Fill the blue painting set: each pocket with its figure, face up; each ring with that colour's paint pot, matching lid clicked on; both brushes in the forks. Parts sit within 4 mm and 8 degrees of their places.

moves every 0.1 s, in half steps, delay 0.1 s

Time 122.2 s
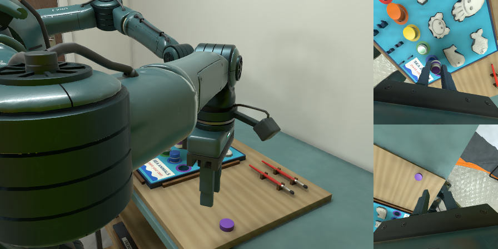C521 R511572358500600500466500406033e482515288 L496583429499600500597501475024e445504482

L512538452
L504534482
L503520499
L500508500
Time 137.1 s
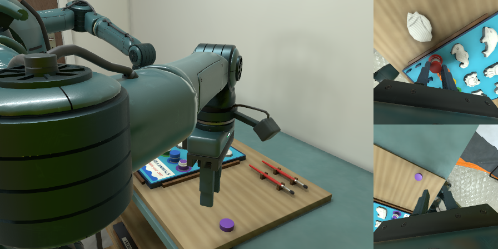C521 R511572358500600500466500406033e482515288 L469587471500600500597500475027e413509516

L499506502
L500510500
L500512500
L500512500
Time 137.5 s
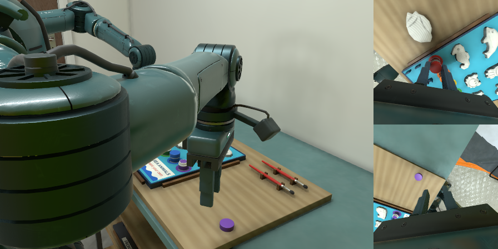C521 R511572358500600500466500406033e482515288 L469588471500600500597500475027e413509516

L500512500
L500510500
L500512500
L500512500
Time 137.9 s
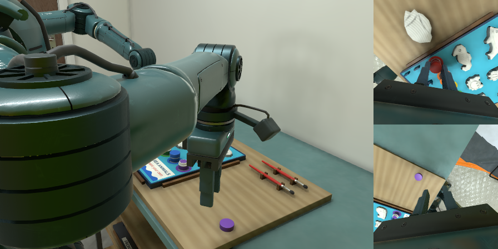C521 R511572358500600500466500406033e482515288 L469591471500600500597500475027e414511516

L499514502
hold
L499510502
L500506500
L500502500
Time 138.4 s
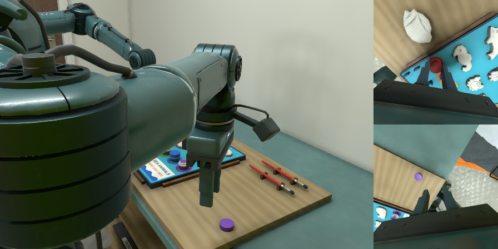C521 R511572358500600500466500406033e482515288 L469591471500600500597500475027e414511516

L500500500
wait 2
L500500500500500500510
L500500500500500500508
hold
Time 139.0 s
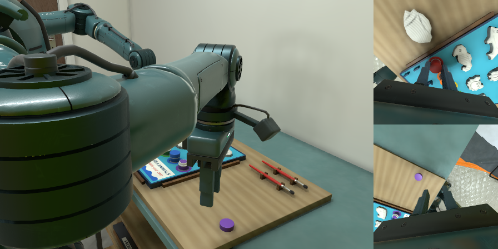C521 R511572358500600500466500406033e482515288 L469591471500600500597500475029e414511516

hold
L500492500
L500480500
L509466513e496476500
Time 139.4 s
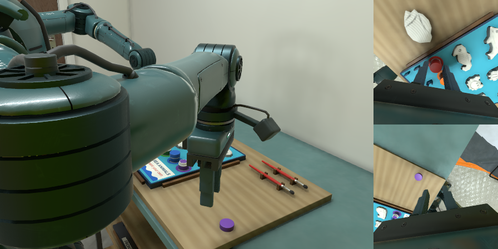C521 R511572358500600500466500406033e482515288 L469590471500600500597500475035e414511516

L528456534
L552460559500500500503
L566480579
L574496590
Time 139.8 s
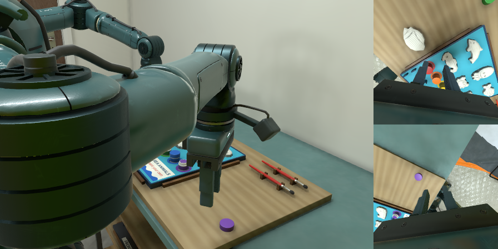C521 R511572358500600500466500406033e482515288 L476582479500600500597500475038e413507516

L577500593
L578500591500500500500e541514475
L578500591e547516467
L573504587e558524459
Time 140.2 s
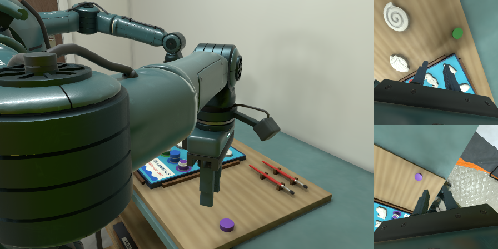C521 R511572358500600500466500406033e482515288 L492582499499600499597501475038e419510512

L565510576e561528452
L552518559
L530524535
L512526512
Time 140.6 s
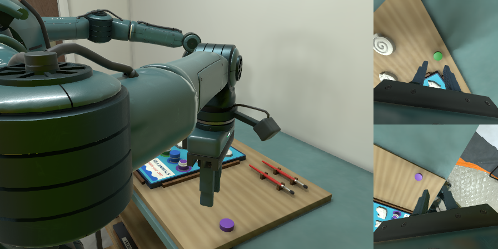C521 R511572358500600500466500406033e482515288 L505584513499600499597501476038e431516503

L503516504
L502506501
hold
hold
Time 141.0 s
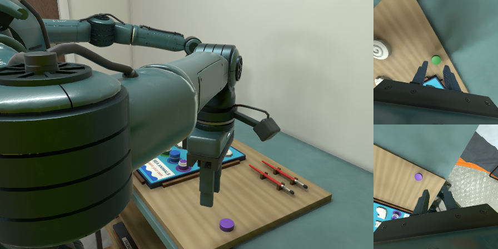C521 R511572358500600500466500406033e482515288 L506587514500600499597500475038e433518501

L500510500
L500524500
L501542498
L503550499
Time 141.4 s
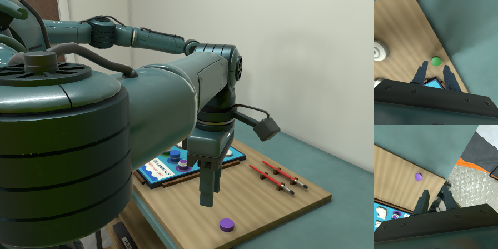C521 R511572358500600500466500406033e482515288 L506591514500600499597500475038e433520500

L503542499
L500526500500500500480
hold
L500502500
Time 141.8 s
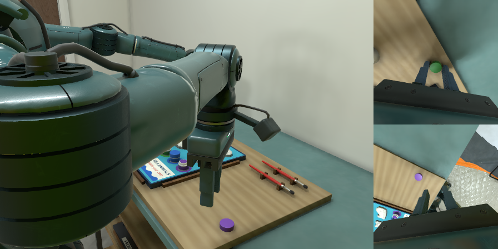C521 R511572358500600500466500406033e482515288 L506598514499600499597500475028e435525498

hold
L500498500
L500486500
L500468500
L498440495
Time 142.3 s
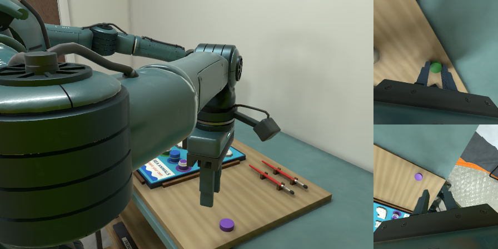C521 R511572358500600500466500406033e482515288 L506597514499600499597500475027e435525498

L495422482e481444524
L486434446
L476464408
L471486386
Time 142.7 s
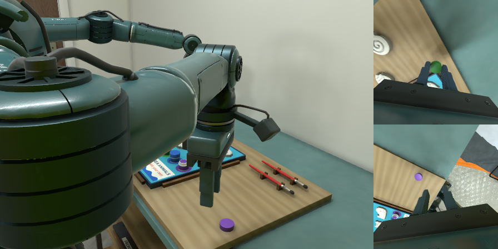C521 R511572358500600500466500406033e482515288 L504584509500600500597500475027e431515503

L470496383
L471500381
L471502381
L471502381e517484484
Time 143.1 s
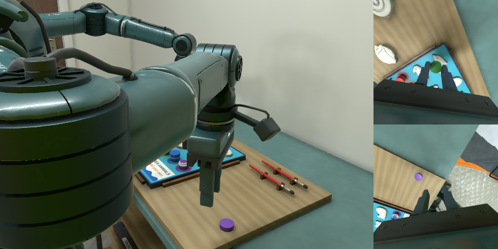C521 R511572358500600500466500406033e482515288 L498582485499600500597501475027e428510506

L472500380
L471500381
L470504383
L472506393
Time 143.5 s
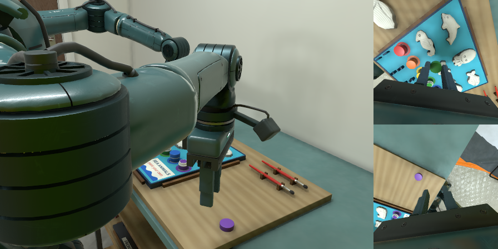C521 R511572358500600500466500406033e482515288 L491582460499600500597501475027e432508501

L477512406
L487522440e523504471
L495528473
L498520495
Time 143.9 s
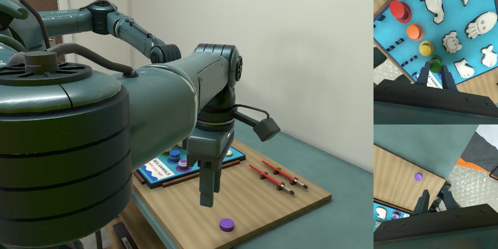C521 R511572358500600500466500406033e482515288 L487585441499600500597501475027e438508494

hold
hold
hold
hold
L500504500
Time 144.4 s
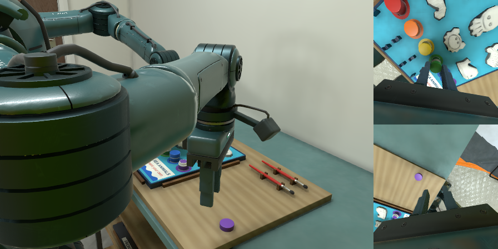C521 R511572358500600500466500406033e482515288 L486587441499600499597501475027e438509494

L500508500
L500510500
L502512501
L502512501501500498500
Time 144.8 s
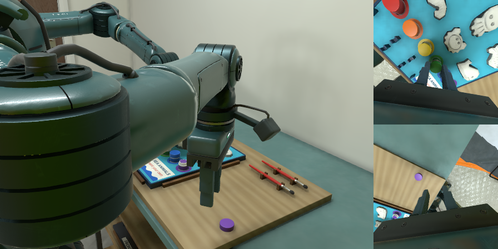C521 R511572358500600500466500406033e482515288 L486589441499600499597501475027e439510494

L500512500
L500510500
L500510500
L500514500
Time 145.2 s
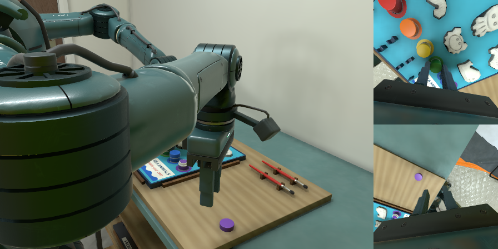C521 R511572358500600500466500406033e482515288 L487591440500600500597500475027e439511493

L500516500
hold
L499508502
L499504502
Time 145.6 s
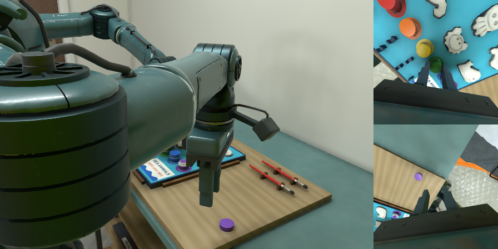C521 R511572358500600500466500406033e482515288 L487591440500600500597500475027e439512493

L499502502
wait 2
L500500500500500500510
L500500500500500500508
hold
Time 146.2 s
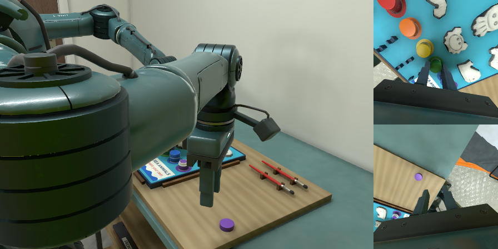C521 R511572358500600500466500406033e482515288 L487591440500600500597500475028e439512494

hold
L500492500
L500478500
L492456507
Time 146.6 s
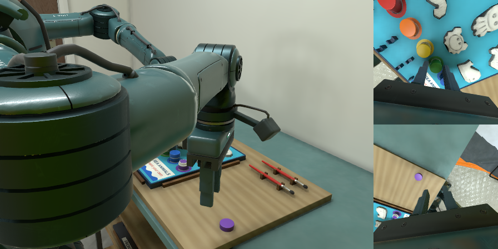C521 R511572358500600500466500406033e482515288 L486591440500600500597500475035e439511494

L479434521
L457436543e457454543
L432458567
R503502504500500500505 L415482583501500503500
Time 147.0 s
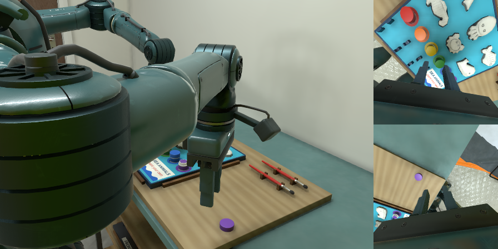C521 R511572358500600500466500406033e482515288 L482579445500600500597500475035e433504499

R510508512 L409490587
R521520526 L409492587e393492568
R533532543e545486540 L408492589e384492559
R540542551 L410494589e374500554
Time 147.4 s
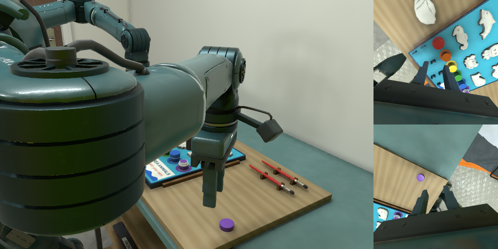C521 R513574360500600500466500406038e485514291 L464576462500600500597500475035e413501515

R540548551 L410492589e364506545
R526548537 L410492589e363512531
R513538520 L408492589e354522520
R504524506 L410492585e360526505
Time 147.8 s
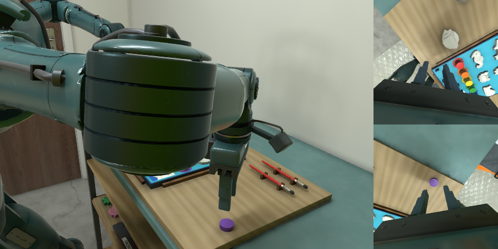C521 R521583370500600500467500406038e495512301 L445574481500600500597500475035e385502524

L416494581e365530494
L432496567e395530487
R501500498 L453498546e428520487
R501502498500498500500 L473500527
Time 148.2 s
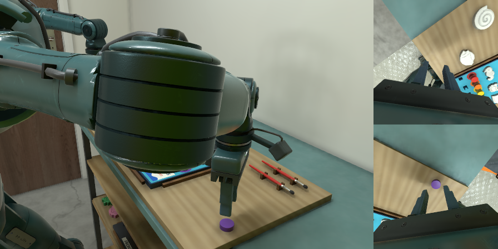C521 R521586371500600500466500406038e496513302 L428572497500600499597500475035e358509523

hold
L498500504500500500500
hold
hold
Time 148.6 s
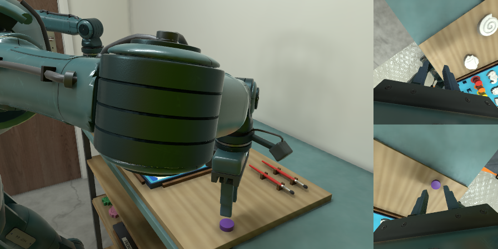C521 R521586371500600500467500406038e496513302 L425572500500600500597500475035e353510522

R500510500
R500524500
R499542502
R499552502
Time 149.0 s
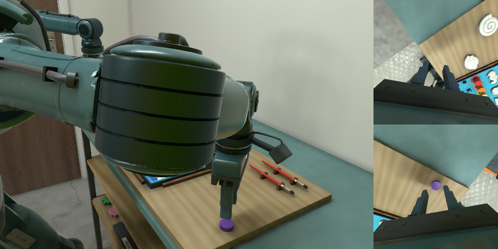C521 R521589371500600500467500406038e496514303 L425572500500600500597500475035e353510522

R500542500
R500524500500500500480
R500510500
hold
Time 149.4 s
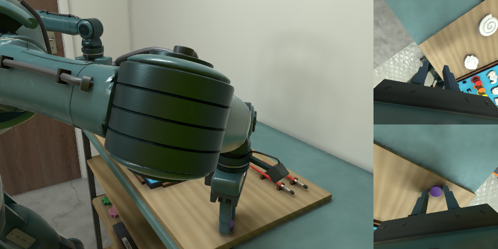C521 R521597371500600500467500406033e498516304 L425572500500600500597500475035e353510522

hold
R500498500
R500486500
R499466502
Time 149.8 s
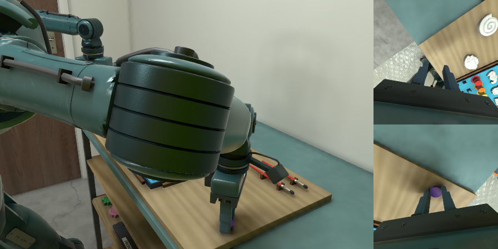C521 R521597371500600500467500406027e498516305 L425572500500600500597500475035e353510522

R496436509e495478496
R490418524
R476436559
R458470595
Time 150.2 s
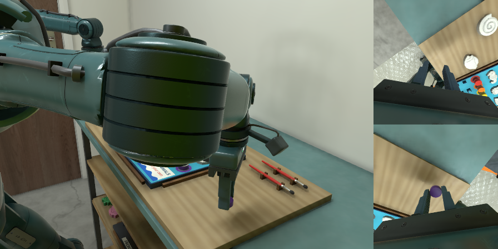C521 R520583374500600500467500406028e497512304 L425572500500600500597500475035e353509522

R450492616e554484600
R448498619e548484606
R448500615e540490611
R448500615e531494615
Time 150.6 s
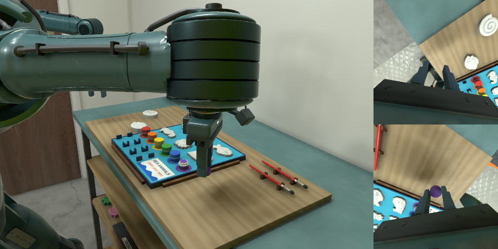C521 R510581398500600499467499406027e507509322 L425572500500600500597500475035e353510522

R452506608
R459512598
R474522563
R489528528
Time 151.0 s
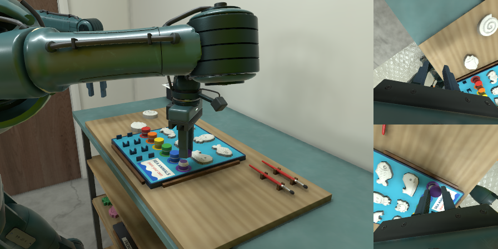C521 R500583420500600499467499405027e512509346 L425572500500600500597500475035e353510522

R497522505
hold
hold
hold
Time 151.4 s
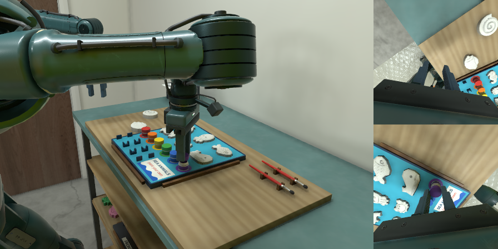C521 R499587421500600500467500406027e512511350 L425572500500600500597500475035e353510522

hold
R500504500
R500508500
R500510500
R500510500
R500512500
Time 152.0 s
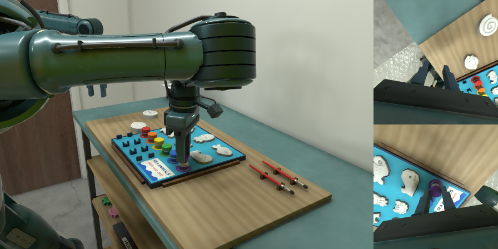C521 R499588421500600500467500406027e512512350 L425572500500600500597500475035e353510522

R500512500
R500512500
R500510500
R500514500
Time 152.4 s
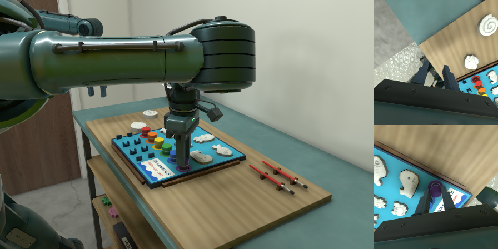C521 R499590421500600500467500406027e512513351 L425572500500600500597500475035e353510522

R500518500
R500514500
R500510500
R500506500
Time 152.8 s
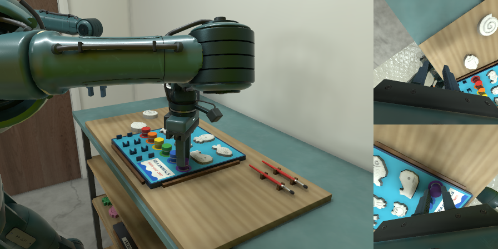C521 R499590421501600500467500406027e512513351 L425572500500600500597500475035e353510522

R500502500
hold
hold
R500502500500500500510
R500502500500500500508
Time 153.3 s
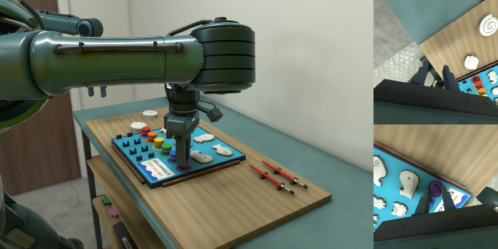C521 R499590421500600500467500406027e512513351 L425572500500600500597500475035e353510522

hold
hold
R500492500
R500480500
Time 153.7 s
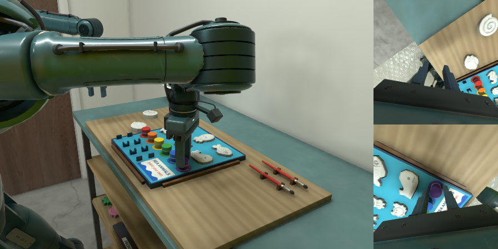C521 R499590421500600500467500406035e512513351 L425572500500600500597500475035e353510522

R510466498500488500500
R527456495500466500500
R544460492500442500485
R557478488500424500500e499490479
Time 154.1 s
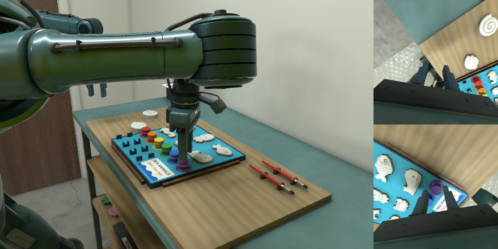C521 R502584421500600500478500403035e512511349 L425572500500600500597500475035e353510522

R566496488500414500500e499494484
R569502487500410500500
R568500489500410500500
R566500488500410500500
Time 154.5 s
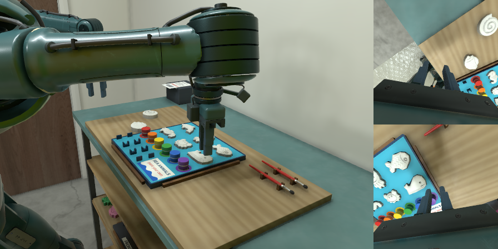C521 R515581418500600500536500407020e512509345 L425572500500600500597500475035e353510522

R566500488500410500500
R567500486501410498500
R569500487501410498500
R569500487501408498500
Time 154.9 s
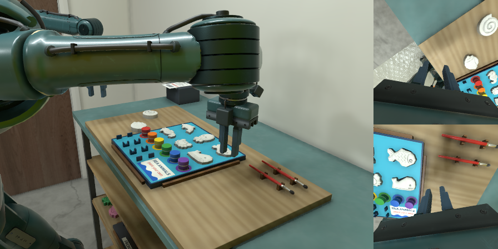C521 R529581416500600500585500447020e512511344 L425572500500600500597500475035e353510522

R566500488500408500500
R566500488500410500500
R563504489500414500500
R558510490501422498500e501504521
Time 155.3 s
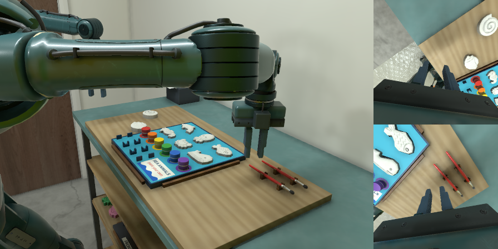C521 R543581413499600500600501510020e512514346 L425572500500600500597500475035e353510522

R544518492501440498500e502506519
R524524496501468498500
R507524499500488500500
hold
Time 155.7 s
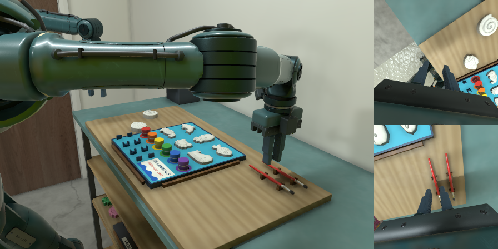C521 R552584411499600501587500550020e512516349 L425572500500600500597500475035e353510522

R500502500
hold
hold
R501512498
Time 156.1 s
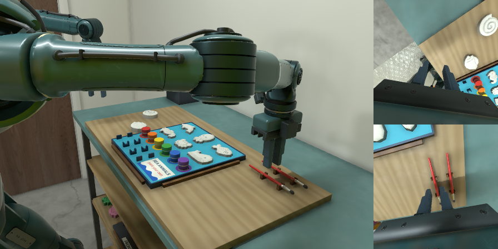C521 R552586411500600500586500551020e512516349 L425572500500600500597500475035e353510522

R501524498
R502540496498500499500
R501546498
R498538499
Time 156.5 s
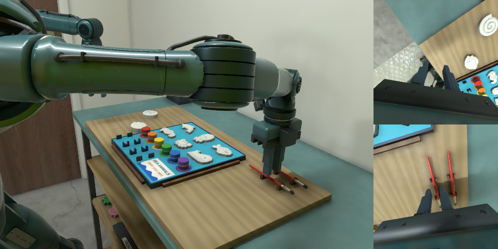C521 R553592411500600500586500551020e512519350 L425572500500600500597500475035e353510522

R500522500
R501510498
hold
hold
